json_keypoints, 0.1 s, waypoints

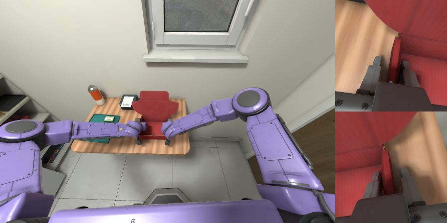R 547 -39 30, 65 -5 -76, -6 -100 2, 36. L 558 154 31, 66 -1 -75, -5 -100 -3, 36. Base. Camera 125 -3 672, 64 -3 -77, -4 -100 0
{"right": {"points": [468.7, -32.9, 121.2, 548.6, -11.0, 29.9, 545.5, -67.0, 31.1]}, "left": {"points": [478.5, 155.8, 121.6, 556.1, 126.1, 30.6, 559.1, 182.2, 32.2]}, "base": [0.0, 0.0, 0.000]}

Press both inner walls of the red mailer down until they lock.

{"right": {"points": [469.9, -28.2, 100.2, 550.3, -13.6, 8.0, 547.1, -69.2, 13.3]}, "left": {"points": [479.4, 150.6, 100.6, 557.5, 128.3, 7.9, 560.4, 184.1, 13.9]}, "base": [0.2, 0.0, 0.000]}
